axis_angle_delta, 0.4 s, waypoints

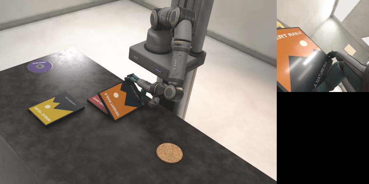R 379 147 47, 7 -56 -83, 0 -83 56, 81, tips 13 -30 90, 18 108 91, 3 107 93. Camera 1227 895 879, -62 -52 -59, -70 71 10

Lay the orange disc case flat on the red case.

position: 0.0 -1.5 -0.9; rotation: 1.00 0.01 0.10 6.2; thumb: 0.0 0.6 0.5; index: 0.0 -0.4 0.2; middle: 0.0 0.0 0.0
